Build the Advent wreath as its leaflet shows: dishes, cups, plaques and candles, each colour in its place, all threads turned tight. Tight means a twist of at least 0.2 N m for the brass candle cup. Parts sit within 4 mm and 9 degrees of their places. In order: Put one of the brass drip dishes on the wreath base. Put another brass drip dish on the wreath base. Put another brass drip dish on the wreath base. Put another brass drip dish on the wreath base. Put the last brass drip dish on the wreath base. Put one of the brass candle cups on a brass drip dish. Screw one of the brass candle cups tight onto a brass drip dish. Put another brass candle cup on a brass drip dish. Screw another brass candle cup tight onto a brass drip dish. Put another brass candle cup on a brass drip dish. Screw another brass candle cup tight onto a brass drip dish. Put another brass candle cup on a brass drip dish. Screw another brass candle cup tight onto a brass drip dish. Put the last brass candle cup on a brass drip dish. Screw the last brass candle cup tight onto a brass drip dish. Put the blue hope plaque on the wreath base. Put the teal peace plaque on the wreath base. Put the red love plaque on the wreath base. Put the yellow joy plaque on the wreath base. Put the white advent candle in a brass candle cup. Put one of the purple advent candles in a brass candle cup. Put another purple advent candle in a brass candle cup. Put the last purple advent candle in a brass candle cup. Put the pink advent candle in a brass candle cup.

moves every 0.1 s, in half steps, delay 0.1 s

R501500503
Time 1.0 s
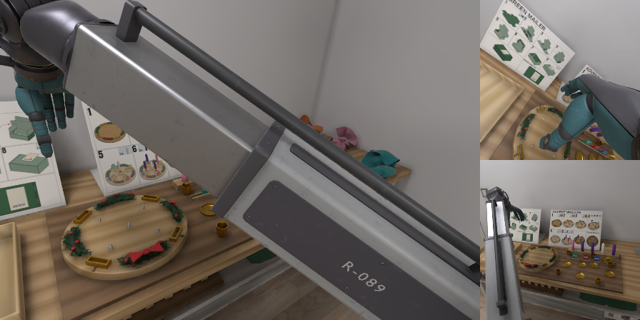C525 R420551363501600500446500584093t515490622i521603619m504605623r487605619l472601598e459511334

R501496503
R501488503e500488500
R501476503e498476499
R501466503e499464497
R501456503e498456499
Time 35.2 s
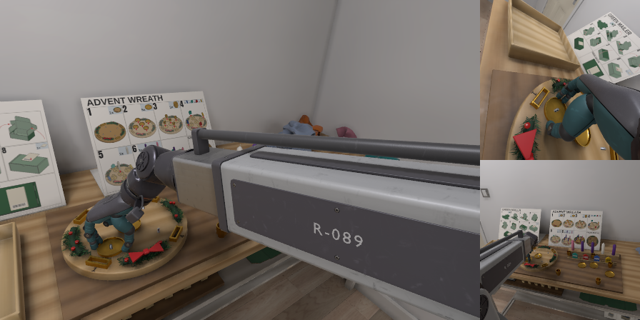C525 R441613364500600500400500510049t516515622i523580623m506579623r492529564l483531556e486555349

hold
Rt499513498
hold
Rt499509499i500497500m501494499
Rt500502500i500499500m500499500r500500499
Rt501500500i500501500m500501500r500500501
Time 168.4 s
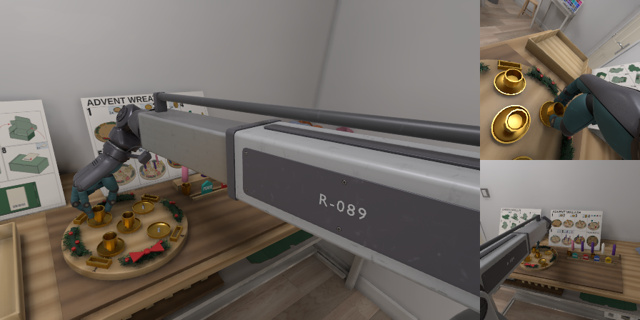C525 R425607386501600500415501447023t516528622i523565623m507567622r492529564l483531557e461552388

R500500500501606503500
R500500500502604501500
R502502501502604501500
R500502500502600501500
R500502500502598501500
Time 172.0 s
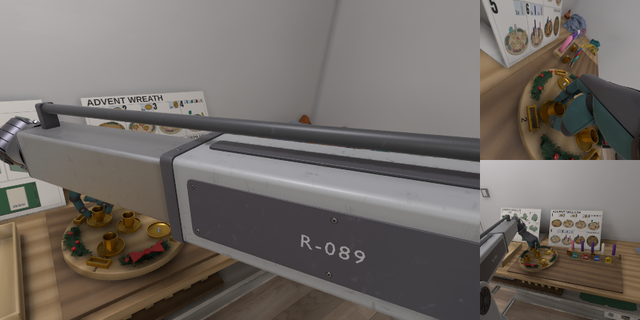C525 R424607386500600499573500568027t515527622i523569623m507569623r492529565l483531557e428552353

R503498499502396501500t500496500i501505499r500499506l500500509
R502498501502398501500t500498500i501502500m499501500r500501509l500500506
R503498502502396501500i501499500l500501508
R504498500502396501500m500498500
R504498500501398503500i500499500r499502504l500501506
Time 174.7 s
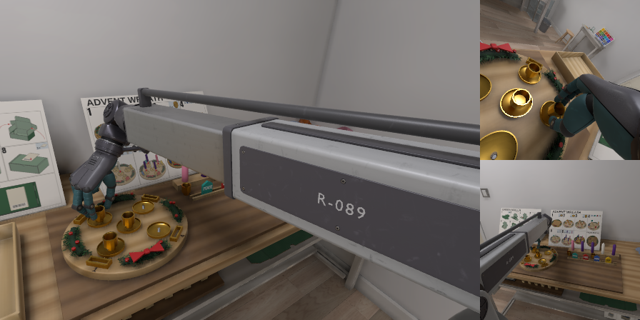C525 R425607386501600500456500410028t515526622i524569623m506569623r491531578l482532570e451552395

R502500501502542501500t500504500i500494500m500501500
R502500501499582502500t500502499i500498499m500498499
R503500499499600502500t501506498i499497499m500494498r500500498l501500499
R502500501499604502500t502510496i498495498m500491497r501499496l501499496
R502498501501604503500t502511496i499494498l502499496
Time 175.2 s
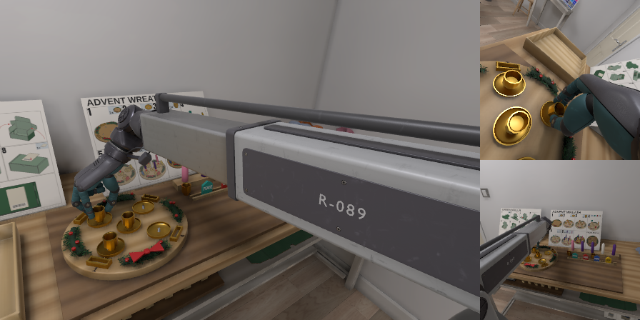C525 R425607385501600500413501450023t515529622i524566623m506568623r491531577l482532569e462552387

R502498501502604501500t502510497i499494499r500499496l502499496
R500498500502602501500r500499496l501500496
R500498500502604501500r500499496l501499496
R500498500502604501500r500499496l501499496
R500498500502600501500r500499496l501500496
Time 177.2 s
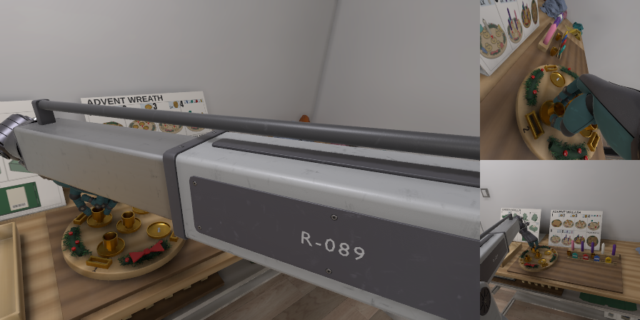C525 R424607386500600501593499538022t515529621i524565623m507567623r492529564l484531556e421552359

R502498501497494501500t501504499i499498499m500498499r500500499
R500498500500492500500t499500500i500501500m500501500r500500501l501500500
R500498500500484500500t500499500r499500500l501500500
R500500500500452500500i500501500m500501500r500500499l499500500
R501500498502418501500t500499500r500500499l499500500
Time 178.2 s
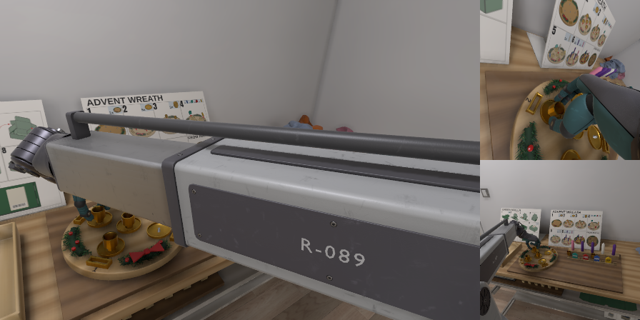C525 R424607385501600499516501599033t515524622i524571623m506573623r492529565l483531556e442551346

R503500499501396503500t500499500r499501509l499500507
R505500503501396503500l499501506
R505498503501398503500i499500500l499502508
R504498505501402503500r500502505l500502507
R503498507501402503500r500501503
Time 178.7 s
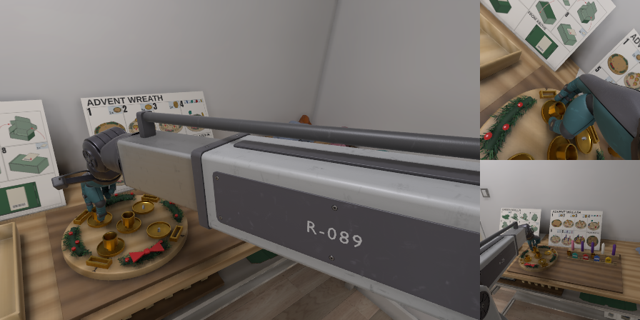C525 R425607385502600499429502570034t515523621i524573623m506572623r492530574l482531566e464551352

R503498507501400503500r500501502
R501498505499398502500l500500502
R501498505499398502500
R501498505499398502500
R502500504497398501500
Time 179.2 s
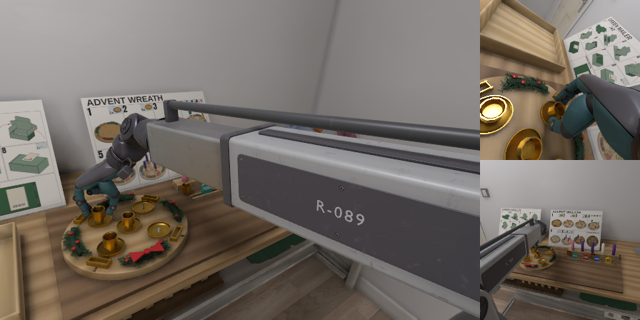C525 R425607385501600501401501484034t515523621i523573623m506572623r492531578l482532570e469551373

R501500505497398501500
R500498504498398499500
R500498504498402499500
R500498504498434499500
hold
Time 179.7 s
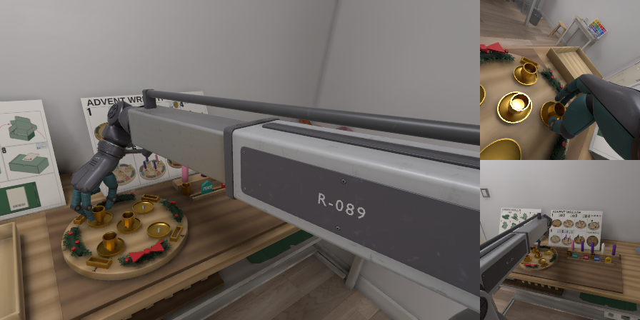C525 R425607386500600501452500412034t515523621i523573623m506572623r492531578l482532570e454552393

hold
hold
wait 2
Rt500502501i500495500m500496500
Rt500506501i500493500m500495500
Rt500506500i500493500m500495500
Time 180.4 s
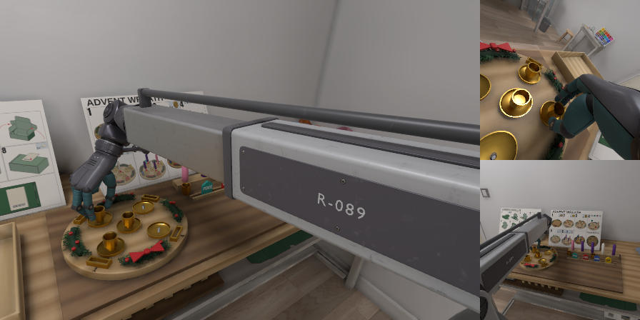C525 R425607386500600500456500410031t515524622i523570623m506570623r492531578l482532570e451552395

R502500501500506500500t500505500i500494500m500495500
R502500501500542500500i500498500m500500499
R502500501500582500500t500505498i500496499m500497498
R503500499499600502500t501510497i499494499m500495498r500499496l501500497
R503500499501604503500t502512496i499492498m499493498l502499496
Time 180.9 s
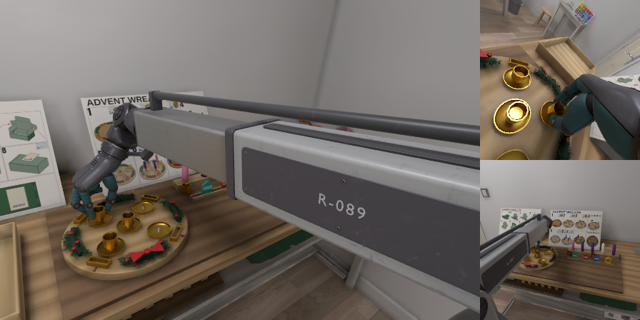C525 R425607386501600500424501434023t514528622i524566623m507568623r492531578l482532570e458552391

R502498501501604503500r500499496
R500498500502606501500r500499496l502499496
R500498500502604501500r500499496l501499496
R500498500501602503500r500499496l501499496
R500498500501600503500r500499496l501500496
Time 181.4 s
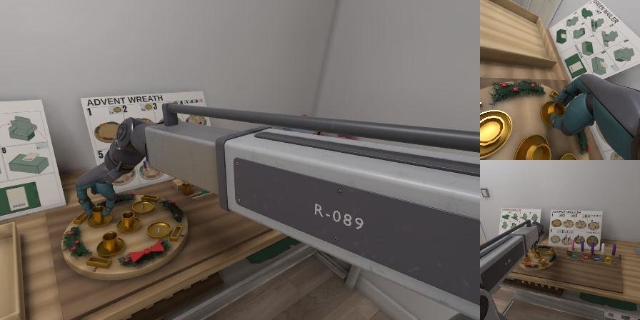C525 R425607385501600499403501525022t515529622i524566623m506567623r492530572l483530563e470551368

R500498500502600501500r500499496
R498498499500600500500t503511497i498492499r500499496l501500498
R498498499500600500500r500499496l500500498
R498498499501600498500
R499500502501602498500r500500496l500501499
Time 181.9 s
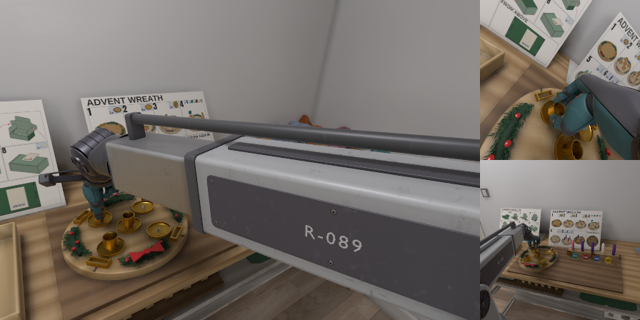C525 R425607385500600498462501592022t515530622i524566623m506567623r492528567l483530559e461551349

R499500502501604498500
R499500502501604498500
R499500502499606497500
R499498502499604497500
R499500502499602497500
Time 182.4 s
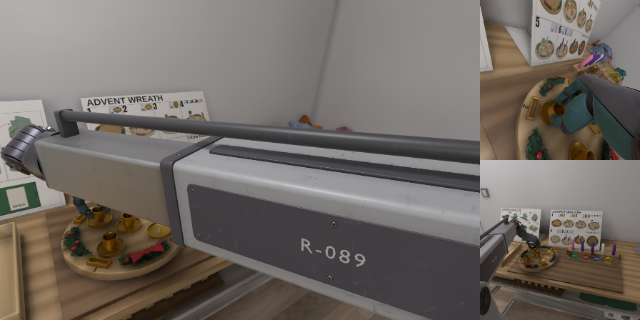C525 R424607386499600500554501584022t516529622i524566623m506567623r492528565l483531557e437552348

R499500502498602499500
R499498502498570499500
hold
R500498500498506499500
hold
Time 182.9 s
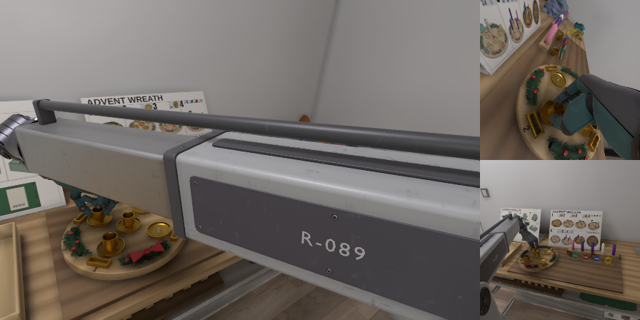C525 R424607386500600501592500539022t515529622i524565623m506567623r492528565l483531557e422552359

Rt501509497i499493498m501495498l500500499
R500500500498498499500t500504499i500497500m500498500r500500499l501500500
R500500500498496499500t500499500i500501500m499500500r500500501l500500501
R500498500500494500500m499501500r500500501l500500501
R500498500500490500500t500499500
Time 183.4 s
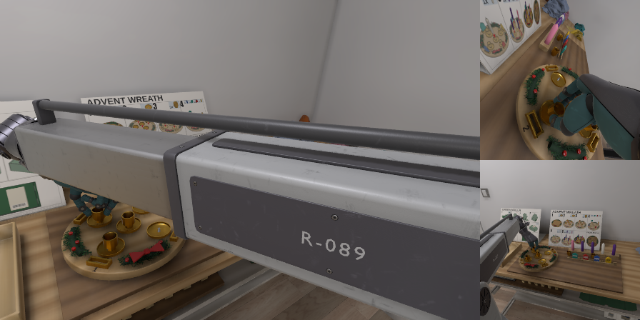C525 R424607386500600500592500540024t515528622i524567623m505568623r493528565l483531557e421552359

R500500500500460500500t500499500i500501500m500501500r500500499
R500500500500424500500t500498500i500502500m500502500
R501500498500402500500t500495500i500509500m501506500r500500502l500500502
R503500499502398501500i500510499m501506499r499501506l500499505
R503498499502398501500i500504499m501503500l500501508
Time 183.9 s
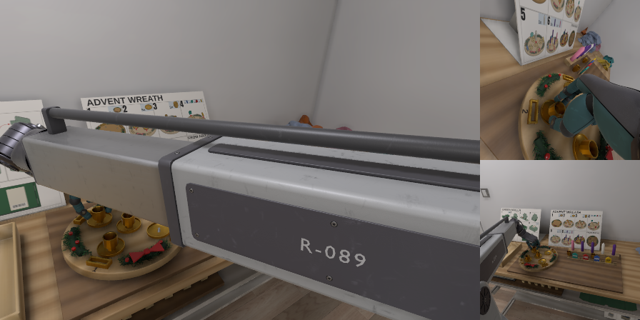C525 R424608385501600499554500584033t515525622i524573624m505573623r493528567l483530558e431552350

R503498499502398501500i500498499l500501505
R503498502501396503500m500498500r500501503l500501503
R503498502501396503500m500498500r500501503l500501506
R503498502502396501500i500499500r500501503l500501506
R503498502502396501500r500501503l500501505
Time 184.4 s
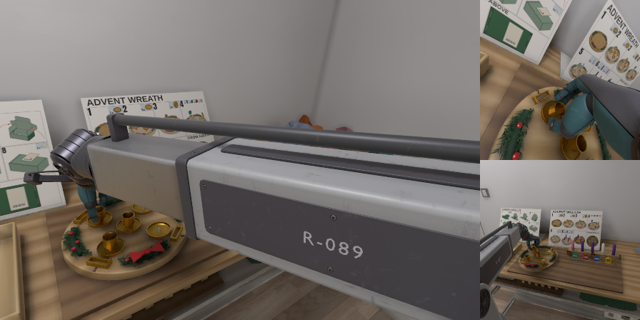C525 R424608385501600499462501593035t515523622i524573623m506573623r492530574l482531567e455551347

R505498503501400503500r500501503
R504500505499402502500l500501502
R504500505499402502500
R504498505499400502500
R501498505499398502500
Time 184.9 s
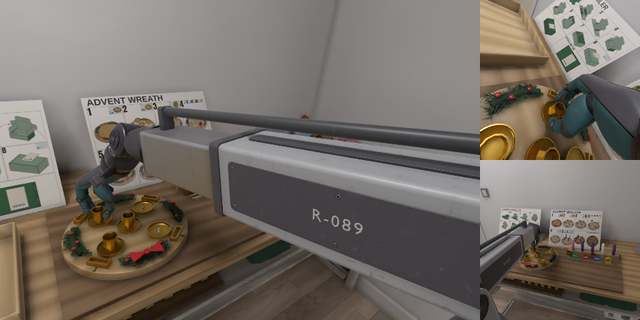C525 R425608385502600501403501525035t515523622i524573623m506573623r492531578l482532570e469551363

R501498505497398501500
R501498505497396501500
R501498505497398501500
R501498503497398501500
R501498503498398499500
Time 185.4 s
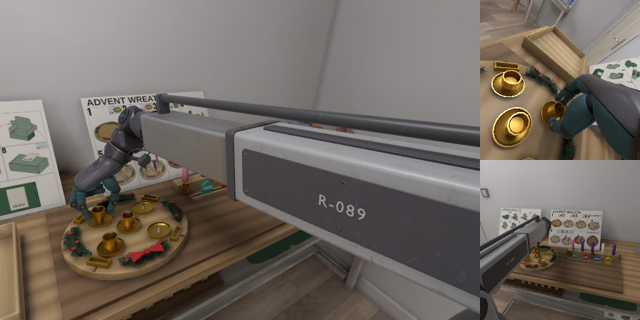C525 R425607385500600501423501436035t515523622i524573623m506573623r492531578l482532571e462552386

R500498504498426499500
R501498503498468499500
hold
hold
R501500503
hold
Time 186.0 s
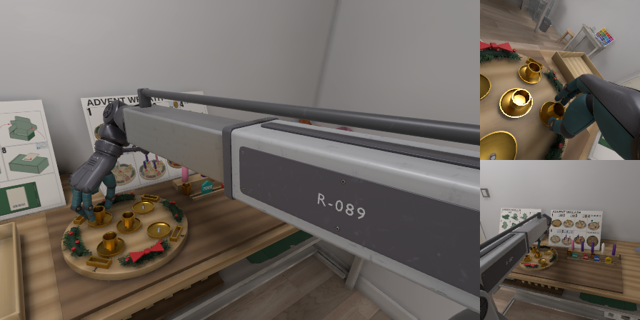C525 R425607386500600500456500410035t515523622i524573623m506573623r492531578l482532571e451552395

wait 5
Rt500503500i500497500m500497500
Rt500505500i500493500m500493500
Ri500491500m500495500
R502500501500506500500t500504500i500495500m500495500
R502500501500542500500t500504500i500497500m501500500
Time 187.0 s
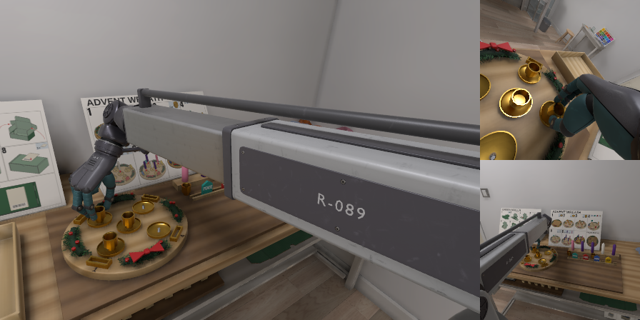C525 R425607386500600500456500410026t515527622i524567623m506568623r492531578l482532571e451552395

R503500502499582502500t500503499m500498499
R503500499499600502500t501507498i499495499m500496499r500499497l501500498
R501500498499604502500t502511496i498493498m499492497r500499496l502499496
R500498500500606500500r500499496
R502498501502602501500t502512497i499493499r500499496l502499496
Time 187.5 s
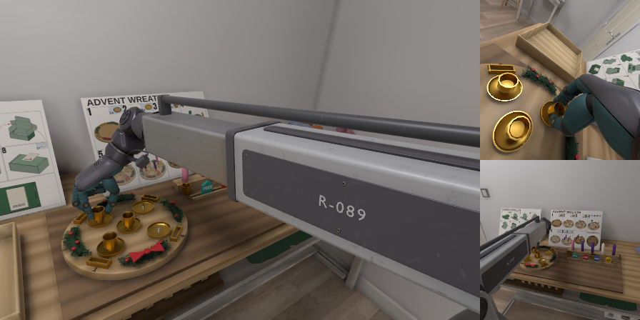C525 R425608385501600499409500459022t515528622i524565623m506567623r492531576l482532569e465552383

R500498500502602501500m500493498r500499496l501499496
R501498498502604501500r500499496l501499496
R501500498502604501500r500499496l501499496
R500500500502600501500r500499496l501500496
R498500499502600501500m500492497r500499496
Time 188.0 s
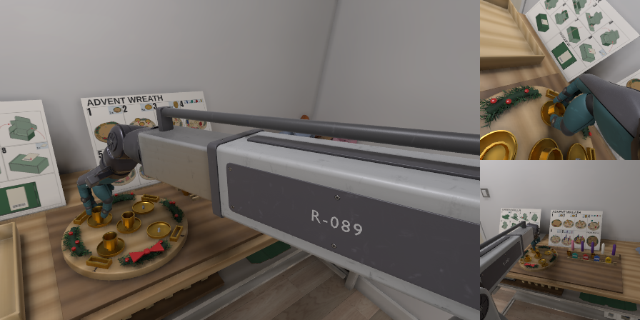C525 R425608385501600499414501551022t515529622i525565623m506567623r492529571l483530562e469551359

R498500499502598501500r500499496l500500498
R500500500500600500500r500499496l500500498
R500500500501602498500
R499500502501606498500
R499500502501604498500t503511496i498492498r499501498l500501499
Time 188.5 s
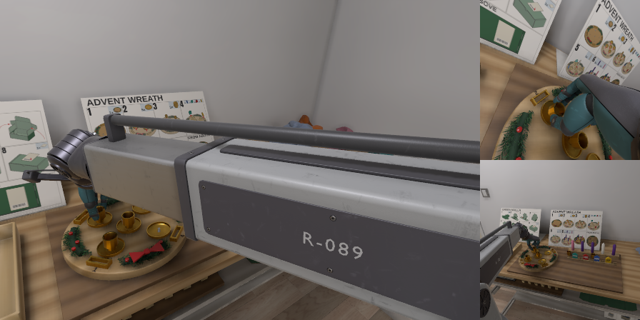C525 R424608386499600499490501599022t515529622i525565623m506567623r492528566l483530558e452551346

R499500502499606497500
R499500502498604499500
R499500502498604499500t502511497r500500498
R499498502499600497500
R499498502498570496500
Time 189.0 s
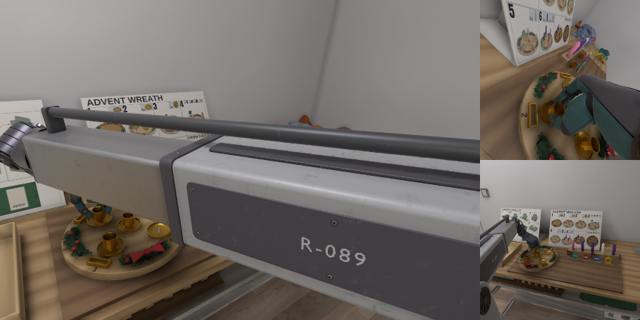C525 R424608386499600500576501565022t516529622i524565623m506567623r492529564l483531556e428552353

R500498500498528499500
R500498500498506499500
hold
Rt502509497i499493498m500494498
Rt501504499i499497499m500497499r500500499
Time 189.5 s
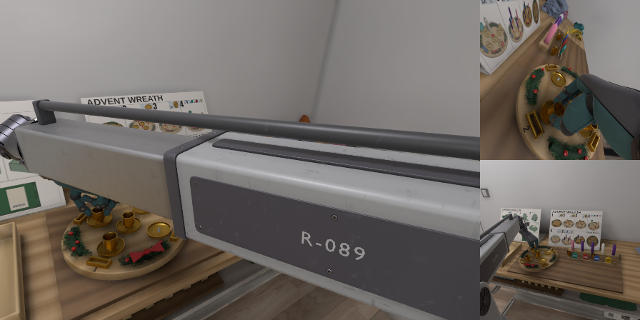C525 R424608386500600500592500539022t516529622i524565623m506567623r492528564l483531556e421552360

R500500500500496500500t500499500i500501500m500501500r500500501
R500498500500494500500r499500500
R500498500500490500500t500499500r500500499
R500500500499460502500t500499500i500501500m500501500r500500499
R500500500499422502500t500497500i500502500m500502500
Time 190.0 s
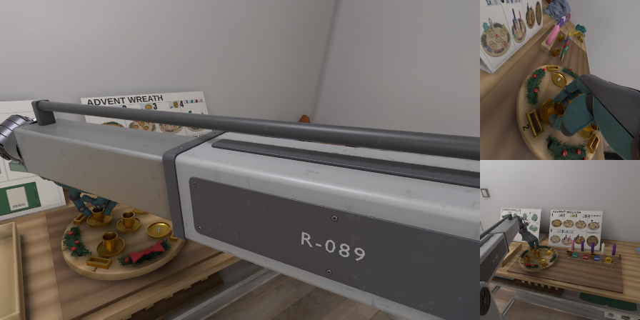C525 R424608386501600500590500543025t516528622i525567623m506569623r492528565l483531556e422552358

R501498498502404501500t500495500i499506500m500505500r500500503l500500502
R503498499502398501500m500505499r500499505l500500505
R502500501502398501500i499503500m500502500r499502508l500500509
R502498501502400501500t499499500m500499500r500501506l500500505
R503498502502398501500i500499500r500501504l500501507
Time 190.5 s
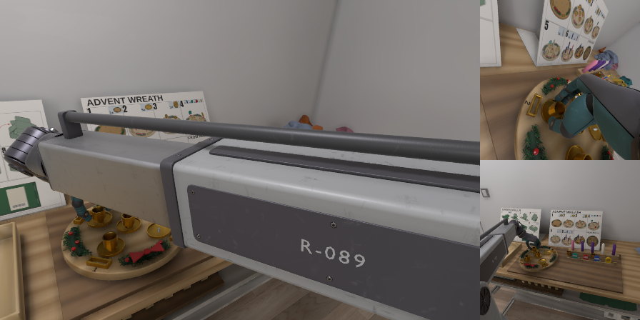C525 R424608385501600499528501596036t516523622i524573623m506574623r492528570l483531561e441552346

R504500500502398501500r500501503l500501506
R504500500501400503500r500501503l500501506
R503498502501402503500r500501503
R504498505501402503500r499501502
R504500505499404502500l500501502
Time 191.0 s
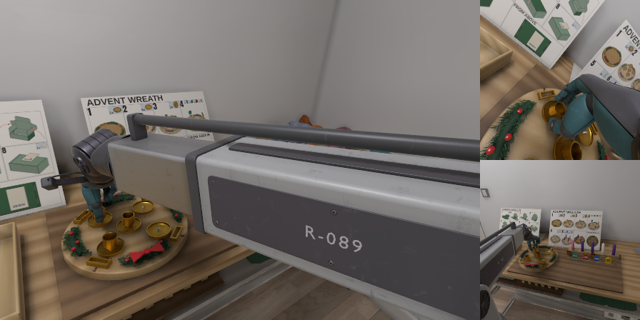C525 R424608385501600500439501579035t515523622i524573623m506572623r492530577l482532569e463551351

R503500507499402502500
R501498505499400502500
R502498504497398501500
R502498504497396501500
R500498504497398501500
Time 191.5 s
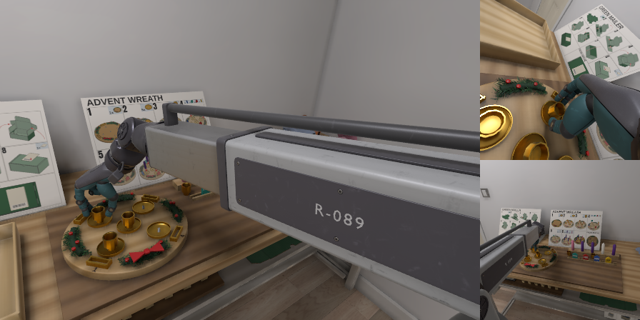C525 R425608385501600501400501499035t515523622i524573623m506572623r491531578l482532570e469552372

R500498504497398501500
R500498504497398501500
R501498505498398499500
R501498503497424498500
R501498503497464498500
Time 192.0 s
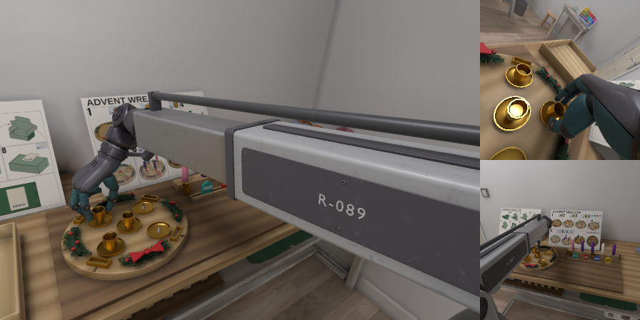C525 R425608386499600501443501418035t515523622i524573623m506572623r491531578l482532570e455552392

hold
hold
hold
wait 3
Rt500503500i500494500m500497500
Rt500507500i500493500m500493500
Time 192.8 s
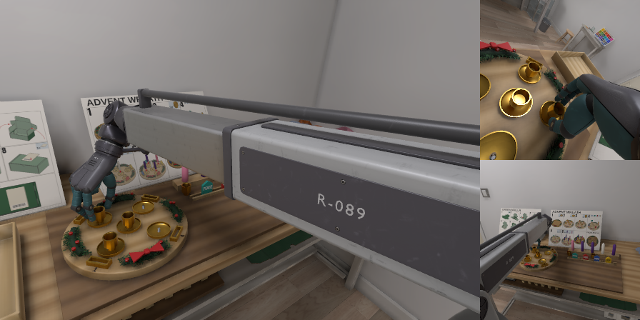C525 R425607386500600500456500410034t515523622i524572623m506572623r491531579l482532570e451552395

Rt500504500i500492500m500495500
R502500501500506500500t500504500i500494499m500495500
R502500501500542500500t500501500i500497500m500499500
R502500501500582500500t501505498i499496499m500497499r500500498l501500499
R503500499499600502500t501510497i499494499m500496498r501499496l501499496
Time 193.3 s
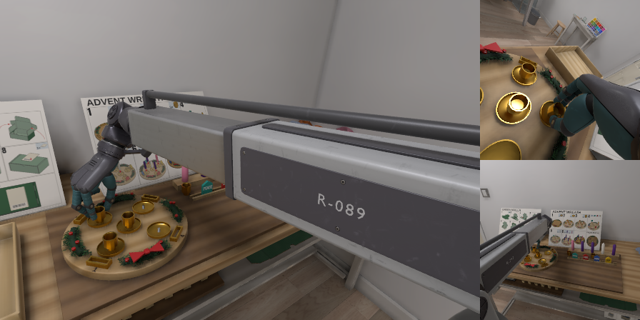C525 R425608386501600500438501422024t515527622i524566623m506567623r491531578l482532570e454552393

R500500500499602502500t502512496i499493498m500494497l502499496
R500498500502604501500t502511497m500494498r500499496l502499496
R500498500502604501500i499493499r500499496l502500496
R501498498501604503500t502511497r500499496l501499496
R501498498502604501500r500499496l501499496
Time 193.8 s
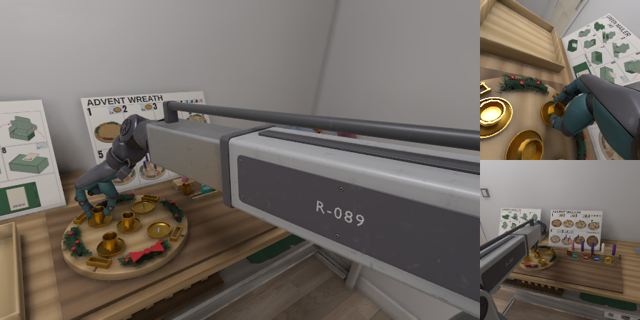C525 R425608385501600499400501506022t514529621i524565623m506567623r492530573l484531564e469552373

R500500500502600501500i498492498r500499496l500499496
R498500499502600501500t503510497r500499496
R498500499500598500500m500493498r500499496l500500498
R498500499500598500500r500499496l501501498
R498498499501600498500
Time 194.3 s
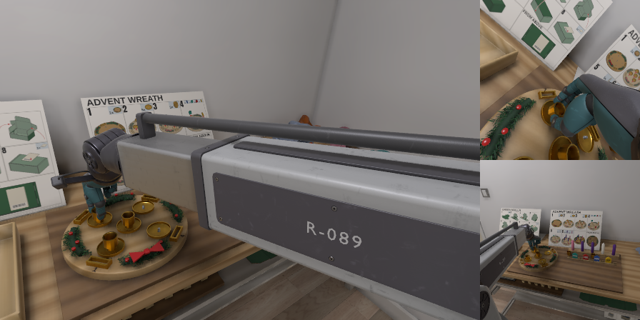C525 R425608385500600498446501584022t514529621i524565623m506567623r492528568l483530559e464552352

R498500499501602498500r500500496l500501499
R497500501501604498500
R497500501501604498500
R499500502499604497500
R499500502499604497500
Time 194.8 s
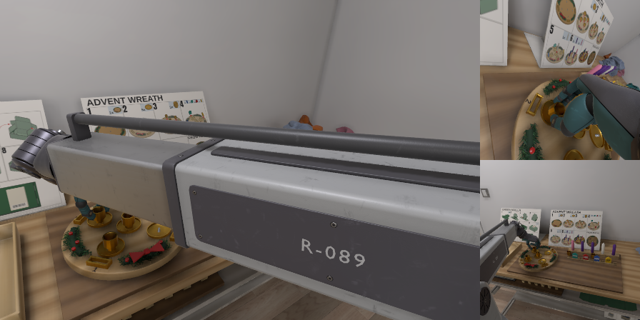C525 R424608386499600500537500593022t514529621i524565623m506567623r492528565l483531557e442552346

R499500502498606499500
R499498502498602499500
R499498502497570498500
R498500499497528498500
hold
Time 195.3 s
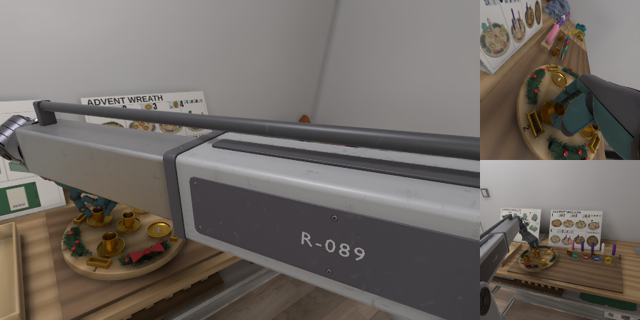C525 R424608386500600500592500539022t515529621i524565623m506567623r492528565l483531557e422552359

hold
R502500501500500500500
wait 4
R498498499500498500500t501505499i499496499m500497499
R497498501498496499500t500499500i500501500m500501500r500500501
R497500501498492499500r500500501
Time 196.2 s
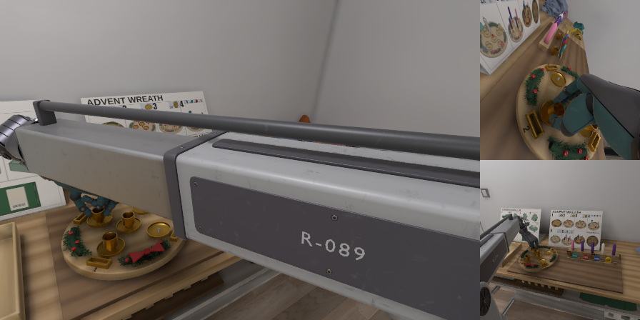C525 R424608386500600500592500539022t515529621i524566623m506567623r492528565l483531557e421552359

R499500502500484500500t500499500r500500499
R500500500500450500500t500499500i499500500m500500499r500500499
R500500500499414502500t500498500i500501500m500501500
R502498501502396501500t500495500i500505500m500504500r500500501l500500501
R502498501502392501500i500505499r500501506l500499505
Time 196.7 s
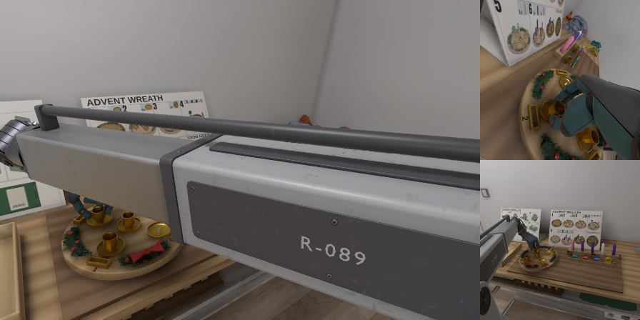C525 R424608386500600499572500570027t515527621i524569623m506570623r492528565l483531557e428552352

R503498499502392501500l500499507
R504498500502392501500i500501500r499500505l500500506
R505498503501390503500r499501503l500501504
R505500503501390503500r499501503l500501503
R505498503501396503500r500501503
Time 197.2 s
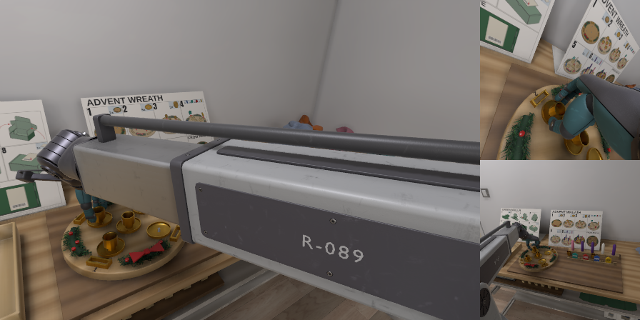C525 R424608385501600499478501598035t515523621i524573623m506573623r492529573l483531564e454552347

R502498504501400503500m500499500r500501503l500501502
R504498505501402503500t500500501r500501503l500501502
R504498505501402503500l500501505
R501498505499398502500
R501498505499394502500l500501502
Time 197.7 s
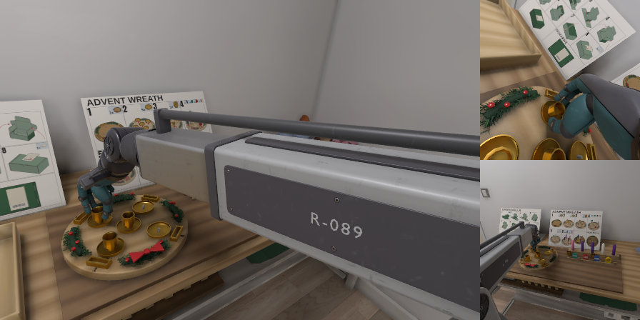C525 R425608385501600500408501540035t515523622i524573623m506572623r491531577l482532568e469552362

R501500505499390502500l500501501
R501500505497392501500
R501498505497420501500
R500496504497460501500l500500501
hold
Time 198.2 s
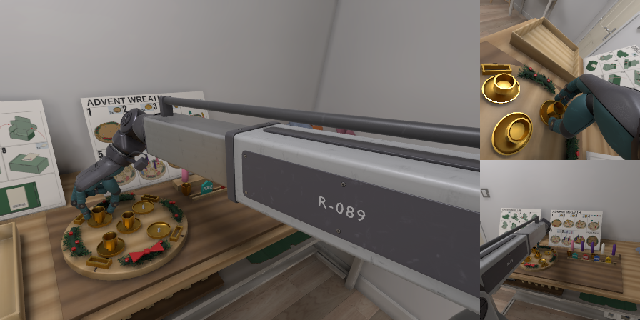C525 R425608386500600501413500451035t515523622i524573623m506572623r491531578l482533570e464552385

R502498501
hold
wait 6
R500500500t500504500i500495500m500496500
R501500498t500506500i500494500m500494500
Ri500493500m500494500
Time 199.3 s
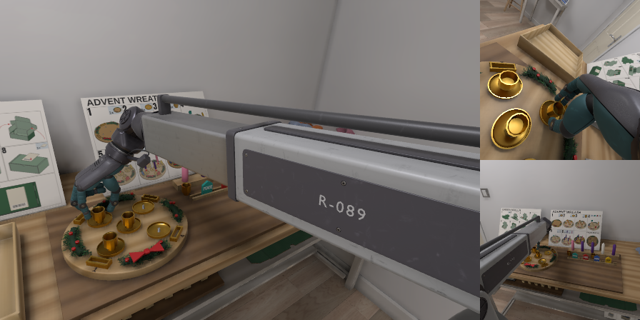C525 R425608386500600500415500447033t515524622i524572623m506571623r491531578l482532570e463552386

Rt500505500i500493500m500494500
R502500501t500508497i499496499m500496498
Rt502523491i498489497m500489495r500499497l501499498
Rt505535482i497482494m499482491r500499496l501499496
Rt505535482i497481494r500499496
